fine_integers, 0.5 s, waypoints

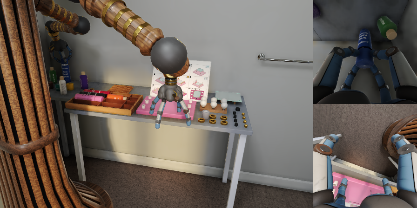R 409 -458 96, 0 0 -100, 0 100 0, 195, tips 0 -110 179, 109 0 179, 0 109 179, -109 0 179. L 648 669 190, 33 12 -94, -87 43 -25, 52, tips 0 35 178, 35 0 178, 1 -36 178, -36 0 178. Base. Camera -559 -1001 653, 77 50 -40, 55 -84 2
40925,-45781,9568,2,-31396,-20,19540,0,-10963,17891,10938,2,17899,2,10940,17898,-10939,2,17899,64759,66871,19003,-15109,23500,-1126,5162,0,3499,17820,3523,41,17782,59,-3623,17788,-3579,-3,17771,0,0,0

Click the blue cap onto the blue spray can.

40913,-45821,9553,3,-31395,-5,19540,0,-10955,17894,10935,2,17900,2,10935,17900,-10935,2,17900,64747,66832,16616,-15111,23490,-1117,3641,0,1765,16985,1060,131,16570,-29,-1142,16665,-1178,-108,16674,-7,-8,-2
